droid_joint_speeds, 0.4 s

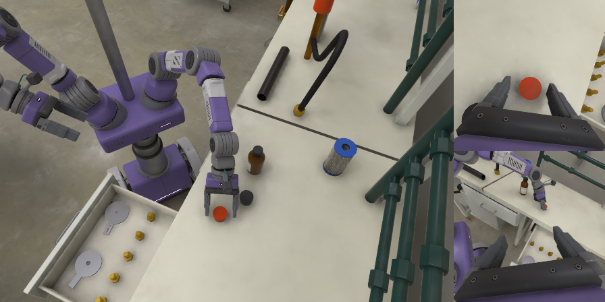R joints -4 -20 -9 106 28 67 82, 356 -189 1294, 49 66 -57, 87 -31 39, 94. L joints -2 45 10 65 -14 39 158, 684 79 1063, 52 -32 -79, -53 -85 0, 74. Torso joints 208. Camera 990 -91 1983, -45 27 -85, 49 87 2

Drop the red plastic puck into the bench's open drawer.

[0.00, 0.00, 0.00, 0.00, 0.00, 0.00, 0.00, 0.00, 0.01, 0.04, 0.00, -0.01, 0.00, -0.03, -0.01, 0.21, 0.000]
